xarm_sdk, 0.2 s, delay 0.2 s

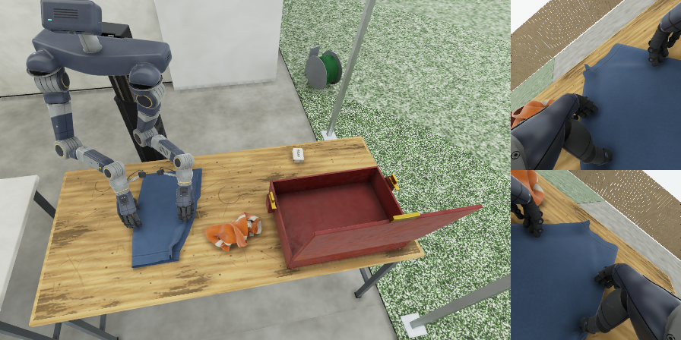R 418 172 19, -2 9 -100, 90 43 2, 74, tips 16 3 125, 21 92 126, 4 92 125, -13 93 122, -27 94 107. L 349 360 18, 5 -7 -100, -97 -25 -3, 76, tips 15 -1 125, 21 -92 126, 4 -92 125, -13 -93 121, -27 -91 109. Base. Camera 1000 769 1262, -60 -7 -80, -16 99 3
right.set_servo_cartesian([418.1, 171.6, 18.6, 178.7, -5.4, 115.3])
right.set_gripper_position(655)
right.move_thumb(15.5, 3.2, 124.8)
right.move_index(21.1, 92.1, 125.5)
right.move_middle(4.4, 92.2, 125.2)
right.move_ring(-12.8, 92.8, 121.5)
right.move_little(-27.4, 93.8, 107.5)
left.set_servo_cartesian([349.4, 359.7, 18.4, -178.5, -4.7, -75.4])
left.set_gripper_position(671)
left.move_thumb(14.9, -1.4, 124.5)
left.move_index(21.3, -92.0, 125.6)
left.move_middle(3.9, -92.3, 125.0)
left.move_ring(-12.7, -92.6, 121.4)
left.move_little(-26.7, -90.8, 108.5)
base.move(0.0, 0.0, 0.0)

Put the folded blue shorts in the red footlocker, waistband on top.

right.set_servo_cartesian([417.7, 170.7, 15.2, 178.9, -5.3, 115.2])
right.set_gripper_position(552)
right.move_thumb(15.5, 14.5, 124.0)
right.move_index(21.1, 87.1, 125.5)
right.move_middle(4.1, 89.1, 125.0)
right.move_ring(-12.8, 86.8, 121.5)
right.move_little(-27.4, 88.8, 109.5)
left.set_servo_cartesian([348.8, 359.9, 16.7, -178.5, -4.7, -75.4])
left.set_gripper_position(458)
left.move_thumb(16.0, -24.4, 123.5)
left.move_index(20.3, -81.1, 125.6)
left.move_middle(3.9, -85.3, 125.0)
left.move_ring(-12.7, -86.6, 121.4)
left.move_little(-27.7, -88.8, 109.5)
base.move(0.0, -0.1, 0.0)
